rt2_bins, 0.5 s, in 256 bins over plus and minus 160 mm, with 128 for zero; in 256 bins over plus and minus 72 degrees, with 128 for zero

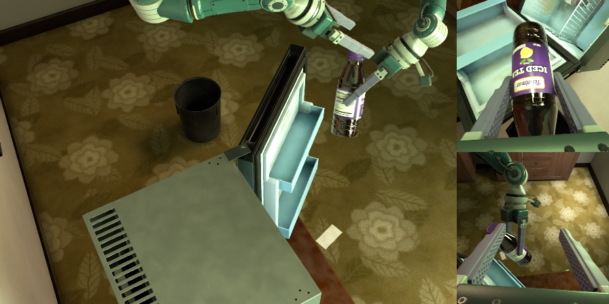R 295 -27 771, 12 73 -67, 99 -17 0, 80. L 250 18 536, -12 -72 -69, 58 -61 54, 58. Camera 975 -575 1507, -58 22 -79, 42 91 -6

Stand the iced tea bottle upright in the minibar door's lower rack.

0 128 128 128 128 128 128 1 112 133 96 122 104 105 100
